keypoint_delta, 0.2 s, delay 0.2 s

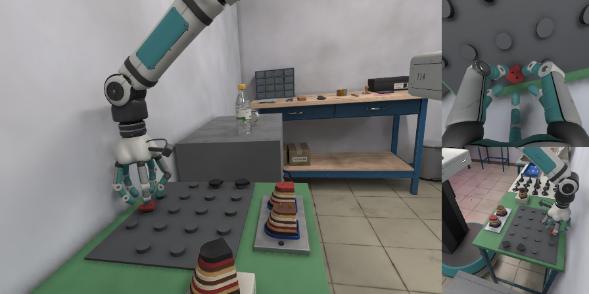R -213 256 586, 0 100 0, -99 0 -11, 49, tips 0 -33 146, 31 -10 147, 19 26 146, -19 26 146, -31 -10 147. Base. Camera 303, -2 26 97, 100 9 0

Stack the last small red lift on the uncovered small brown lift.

R500509500500500501500500500t500500500i500500500m499500500r500500500l500500500
